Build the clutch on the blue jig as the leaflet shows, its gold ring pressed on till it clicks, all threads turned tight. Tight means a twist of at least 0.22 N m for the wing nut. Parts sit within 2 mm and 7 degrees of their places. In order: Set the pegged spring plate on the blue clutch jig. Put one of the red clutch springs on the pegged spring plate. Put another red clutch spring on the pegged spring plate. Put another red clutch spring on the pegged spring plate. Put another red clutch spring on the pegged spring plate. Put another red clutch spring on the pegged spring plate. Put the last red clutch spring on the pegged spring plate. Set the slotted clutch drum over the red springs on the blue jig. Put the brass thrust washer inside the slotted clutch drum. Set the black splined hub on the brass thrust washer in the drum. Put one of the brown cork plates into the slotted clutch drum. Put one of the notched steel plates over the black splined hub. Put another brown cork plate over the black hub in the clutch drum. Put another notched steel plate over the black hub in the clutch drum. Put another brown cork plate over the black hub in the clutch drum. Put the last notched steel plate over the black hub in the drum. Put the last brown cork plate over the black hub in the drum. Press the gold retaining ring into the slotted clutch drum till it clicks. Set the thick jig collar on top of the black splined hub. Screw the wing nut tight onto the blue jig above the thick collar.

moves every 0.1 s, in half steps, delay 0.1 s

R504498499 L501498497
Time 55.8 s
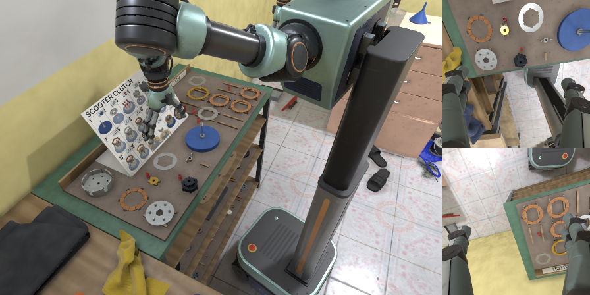C545 R562659575500600500436500423126t500425646i512574647m488574647e616543562 L455660430500600500564500577126t500575645i512426647m488426647e471553369

L504498499
L508500506504498499500
L516502516511492494500
L522502528520488489500
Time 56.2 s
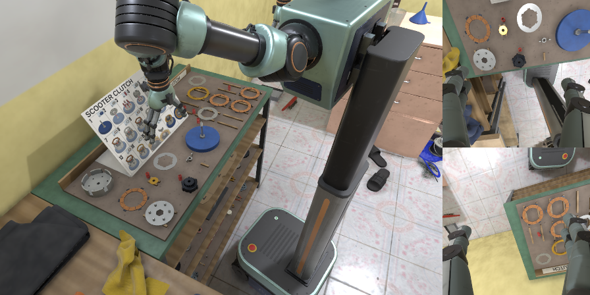C545 R563659575500600500436500423126t500425646i512574647m488574647e616543562 L456661431501600502563498578126t500575645i512426647m488426647e471552370

R501498497 L528500541525484485500
L534496552532478483500
L536492564537472479500
L535484573542468475500
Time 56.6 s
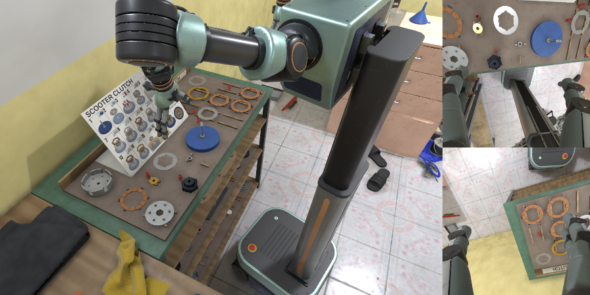C545 R562659575500600500436500423126t500425646i512574647m488574647e616543562 L463660444513595527546470584126t500575645i512426647m488426647e471558365

L529472581547462472500
L520462584549456471500
L506452582551450468500
L492442577554444465500
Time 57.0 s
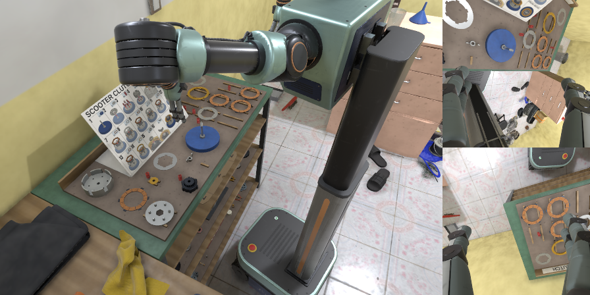C545 R562659575500600500436500423126t500425646i512574647m488574647e616543562 L468652463517576563509435576126t500575645i512426647m488426647e471565360

L474436568555438463500
L458436552552434461500
L442440534547432459500
L432450516543430458500e511556475
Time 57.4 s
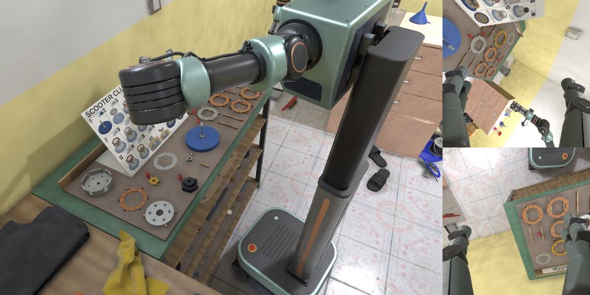C545 R562659575500600500436500423126t500425646i512574647m488574647e616543562 L458638476496544590457418538126t500575645i512426647m488426647e472578353

L423464496540428457500e515564474
L415480478537424454500e519568475
L422498461531428454500e518562479
L432514449525432454500e520556483
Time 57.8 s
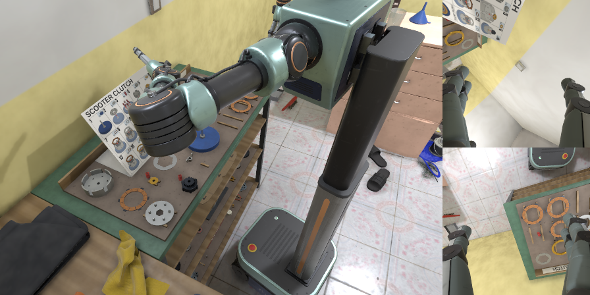C545 R562659575500600500436500423126t500425646i512574647m488574647e616543562 L439634473459527587425436484126t500575645i512426647m488426647e476591348

L447528442519436456500e520552485
L458540438513442458500e520550489
L473548437509448459500e516544492
L484550440506452462500e517540494
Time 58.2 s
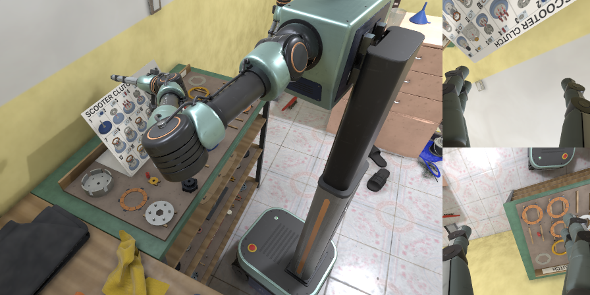C545 R562659575500600500436500423126t500425646i512574647m488574647e615543562 L429643460435537566424466444126t500575645i512426647m488426647e480602345

L496550444503458465500e515538495
L506546454503466470500e514532497
L510540461501472472500e512526498
L510532467499478477500
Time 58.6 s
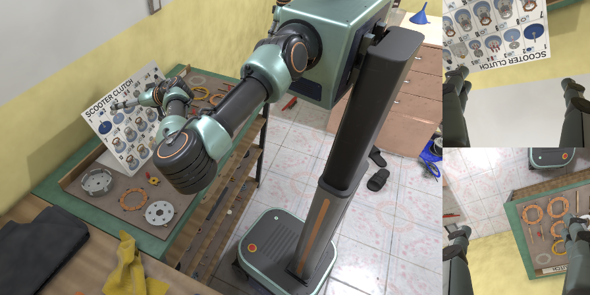C545 R562659575500600500436500423126t500425646i512574647m488574647e616543562 L428654450430552548437484424126t500575645i512426647m488426647e484610344

L511522475499484485500
L508514485499490492500
L506504492
L503498495499500498500
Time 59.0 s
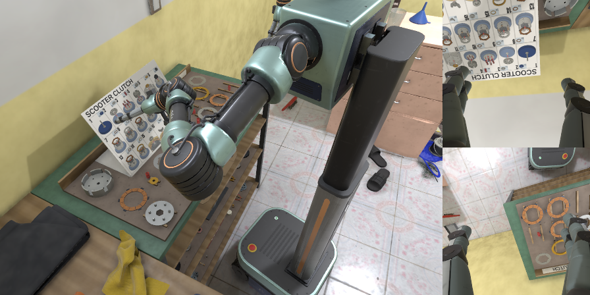C545 R562659575500600500436500423126t500425646i512574647m488574647e616543562 L430658446430558542442489419126t500575645i512426647m488426647e485612344

hold
hold
hold
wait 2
L506504494501496496500
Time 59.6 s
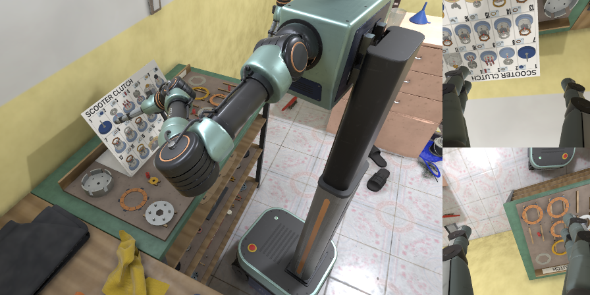C545 R562659575500600500436500423126t500425646i512574647m488574647e616543562 L430658446431559542442489420126t500575645i512426647m488426647e484610344

L511518484500488487500
L521536470497480478500
L539552458496472468500
L559566451494466456500
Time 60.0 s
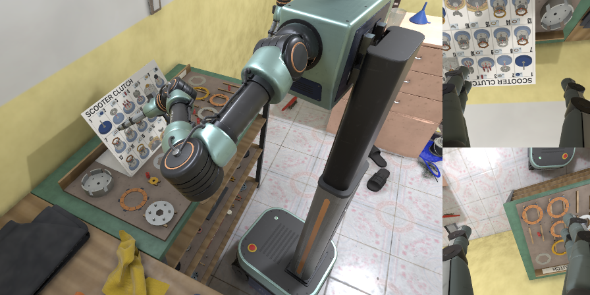C545 R562659575500600500436500423126t500425646i512574647m488574647e616543562 L433665442434568534450494414126t500575645i512426647m488426647e488617344

L580572450491466448500
L598568453489468442500
L612562456486472439500
L617548465485478442500
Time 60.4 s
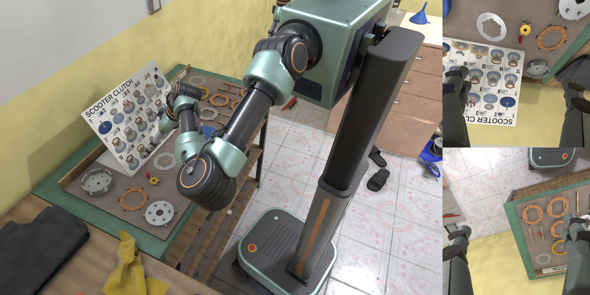C545 R562659575500600500436500423126t500425646i512574647m488574647e616543562 L452680431460590514472503404126t500575645i512426647m488426647e495628345

L611532473486486446500
L594518479489492455500
L571508485491494467500
L544502492494498481500
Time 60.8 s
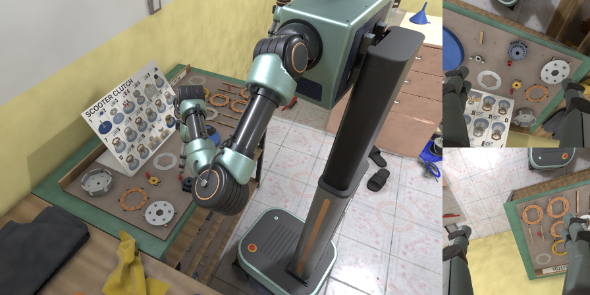C545 R562659575500600500436500423126t500425646i512574647m488574647e616543562 L474687425494600503483502401126t500575645i512426647m488426647e500636348

L520500496497500491500
hold
hold
hold
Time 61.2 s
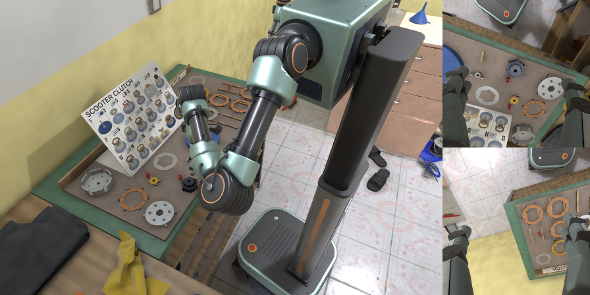C545 R562659575500600500436500423126t500425646i512574647m488574647e615543562 L478688425501600500484501401126t500575645i512426647m488426647e502638349

hold
hold
L501496497
hold
hold
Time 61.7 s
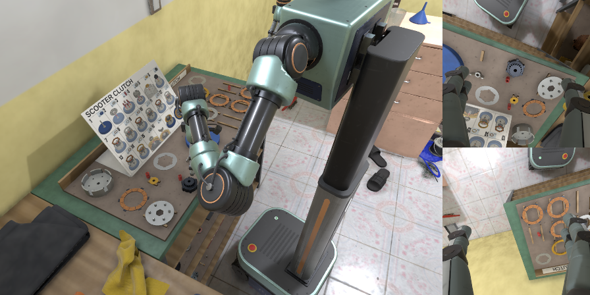C545 R562659575500600500436500423126t500425646i512574647m488574647e616543562 L478687425500600500483500401126t500575645i512426647m488426647e501638349

hold
hold
R501500496499500503500
R497502492496500506500
R492504488494502508500
